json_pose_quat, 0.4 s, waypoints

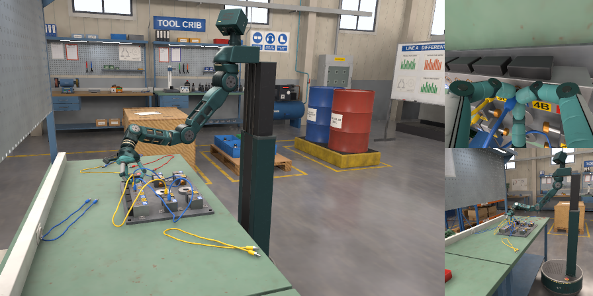R 579 258 911, -10 39 -91, -64 -73 -24, 6, tips 0 -14 137, 4 2 133, -14 8 137. Base. Camera 682 1664 1414, -33 -91 -24, -94 33 2
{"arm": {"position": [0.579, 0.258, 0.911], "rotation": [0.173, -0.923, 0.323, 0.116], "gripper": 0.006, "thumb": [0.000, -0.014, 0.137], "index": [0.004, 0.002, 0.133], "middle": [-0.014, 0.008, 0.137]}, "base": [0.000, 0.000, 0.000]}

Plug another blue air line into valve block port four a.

{"arm": {"position": [0.580, 0.258, 0.911], "rotation": [0.174, -0.923, 0.323, 0.116], "gripper": 0.011, "thumb": [0.000, -0.017, 0.137], "index": [0.006, 0.003, 0.133], "middle": [-0.016, 0.009, 0.138]}}
